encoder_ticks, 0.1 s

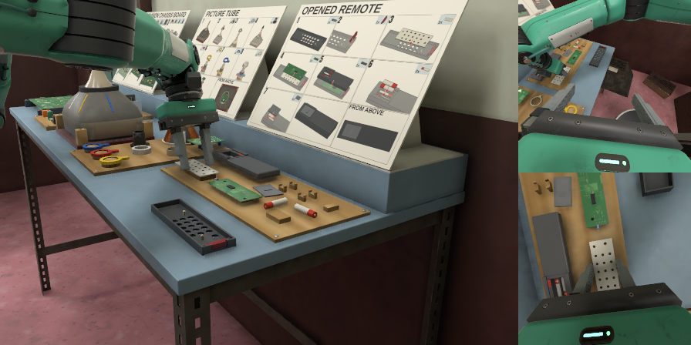R joints 82 4 -96 65 -107 97 143, 672 -22 31, 5 -36 -93, -99 -15 1, 42. L joints 34 35 -21 144 -106 85 2, 412 83 243, 29 -76 -58, -94 -33 -4, 110. Torso joints 552. Camera 397 -886 292, 41 86 -30, 90 -43 0
2978,2095,952,2785,829,3155,3676,42,2433,2447,1811,3687,840,3010,2067,110,552

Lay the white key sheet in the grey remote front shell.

2983,2096,955,2788,832,3160,3676,40,2433,2447,1811,3687,840,3009,2067,110,552
